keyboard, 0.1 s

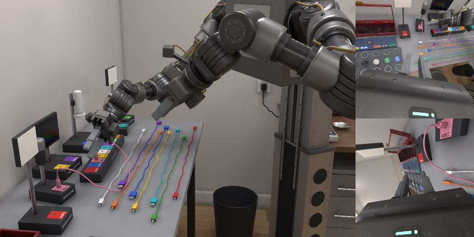R -274 458 1116, -37 50 -78, 9 86 51, 32. L -45 277 905, -62 71 33, 47 0 88, 20. Base. Camera 625, 0 31 95, 100 2 0

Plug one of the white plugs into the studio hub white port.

R> d2 f5 s4 i3 q6 j7
